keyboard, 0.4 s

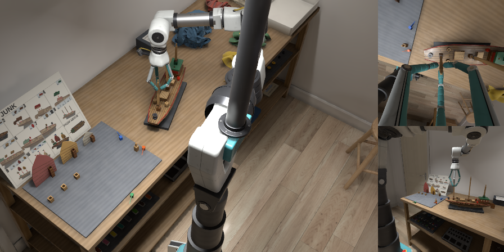R -69 1294 1330, -1 100 1, 70 0 72, 12, tips 0 -14 199, 11 7 199, -9 5 199. Base. Camera 1524, 3 76 65, 100 -5 0

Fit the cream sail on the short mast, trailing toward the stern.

> a2 r55 z3 index 1 0 0
